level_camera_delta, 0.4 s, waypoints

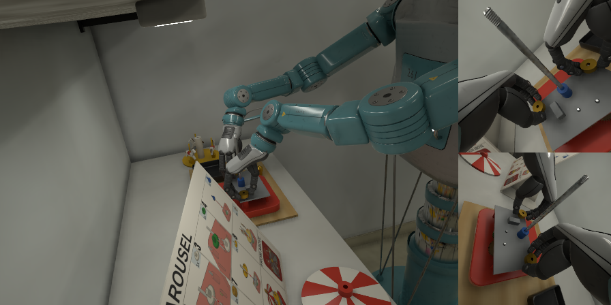R -44 459 811, 0 100 1, -48 1 -88, 23, tips 16 28 125, 24 65 125, 6 66 126. L -19 458 691, 0 100 0, 98 0 22, 23, tips 14 -28 124, 24 -66 125, 6 -65 126. Base. Camera 1338, -6 44 90, 99 13 0

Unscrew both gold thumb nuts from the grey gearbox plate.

R500499500499583501508t500495500i500505500m500504500 L501500499500583499509t500504500i500496500m500495500 B500500500
